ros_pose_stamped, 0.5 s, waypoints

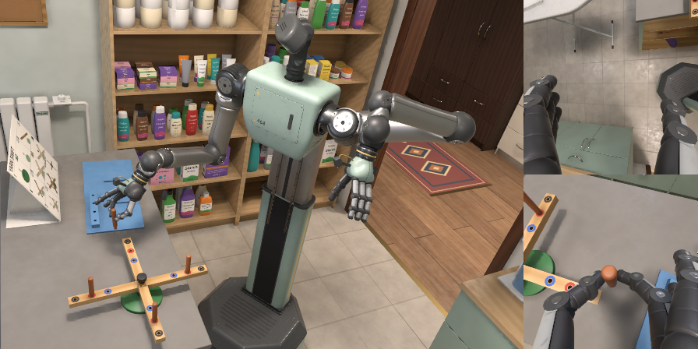R 569 -338 1017, 64 -13 -76, -17 -99 2, 11, tips 0 -15 145, 23 83 143, 0 13 146, -23 84 143. L 360 392 1349, 42 3 -91, -59 -75 -29, 126, tips 0 76 145, 23 -74 147, 0 -74 147, -23 -74 147. Base. Camera 1455 697 2151, -73 -39 -56, -55 82 14
right_pose: {position: {x: 0.5694, y: -0.3380, z: 1.0168}, orientation: {x: 0.935, y: -0.075, z: 0.345, w: 0.041}}
right_gripper: {position: 0.0106}
right_thumb: {thumb_x: 0.0000, thumb_y: -0.0151, thumb_z: 0.1446}
right_index: {index_x: 0.0230, index_y: 0.0830, index_z: 0.1432}
right_middle: {middle_x: 0.0000, middle_y: 0.0132, middle_z: 0.1463}
right_ring: {ring_x: -0.0230, ring_y: 0.0837, ring_z: 0.1429}
left_pose: {position: {x: 0.3601, y: 0.3925, z: 1.3495}, orientation: {x: -0.916, y: 0.339, z: -0.197, w: 0.087}}
left_gripper: {position: 0.1261}
left_thumb: {thumb_x: 0.0000, thumb_y: 0.0758, thumb_z: 0.1449}
left_index: {index_x: 0.0230, index_y: -0.0741, index_z: 0.1465}
left_middle: {middle_x: 0.0000, middle_y: -0.0741, middle_z: 0.1465}
left_ring: {ring_x: -0.0230, ring_y: -0.0741, ring_z: 0.1465}
base: {forward: 0.0000, left: 0.0000, turn_left: 0.000}

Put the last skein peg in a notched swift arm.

right_pose: {position: {x: 0.5967, y: -0.2476, z: 1.0011}, orientation: {x: 0.926, y: 0.011, z: 0.376, w: 0.000}}
right_gripper: {position: 0.0000}
right_thumb: {thumb_x: 0.0000, thumb_y: -0.0062, thumb_z: 0.1418}
right_index: {index_x: 0.0230, index_y: 0.0793, index_z: 0.1448}
right_middle: {middle_x: 0.0000, middle_y: 0.0012, middle_z: 0.1414}
right_ring: {ring_x: -0.0230, ring_y: 0.0822, ring_z: 0.1437}
left_pose: {position: {x: 0.3603, y: 0.3922, z: 1.3496}, orientation: {x: -0.915, y: 0.339, z: -0.198, w: 0.088}}
